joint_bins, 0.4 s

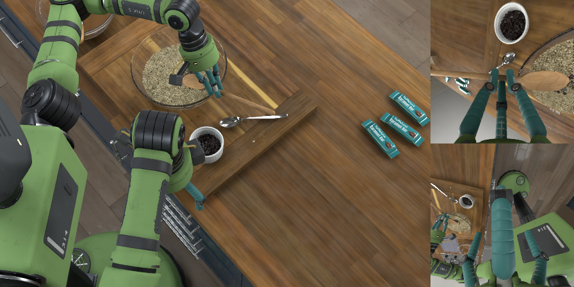R joints 129 9 -82 87 129 -104 85, 348 30 418, 0 0 -100, 0 -100 0, 102. L joints 117 101 -111 118 -80 74 -77, 390 391 178, 32 -30 -90, -94 2 -34, 17. Torso joints 829. Camera 476 -311 1336, -6 43 -90, 100 8 -3

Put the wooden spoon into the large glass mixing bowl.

128 129 128 128 128 128 128 255 136 149 122 121 125 139 104 1 128
